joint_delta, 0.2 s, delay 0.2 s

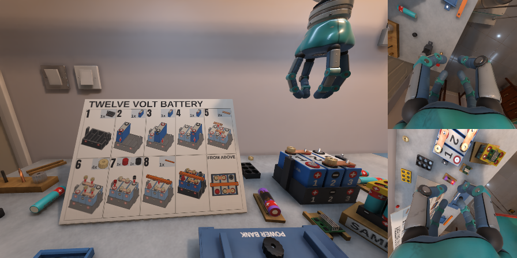R joints 98 97 -79 121 113 -92 -100, 351 -376 281, -1 0 -100, -82 57 0, 31, tips 0 -23 124, 22 0 123, 0 22 123, -22 0 123. L joints 91 85 -64 125 -67 95 -66, 348 300 284, 0 0 -100, -62 -79 0, 31, tips 0 23 123, 23 0 123, 0 -22 123, -23 0 123. Torso joints 431. Base. Head -20 14. Camera 164 -32 274, 91 -33 -25, -34 -94 0

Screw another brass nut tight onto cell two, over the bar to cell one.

R425500471415443551357500t500500500i500500500m500500500r500500500 L500500500500500500500501t500500500i500500500m500500500r501500500 B500500500
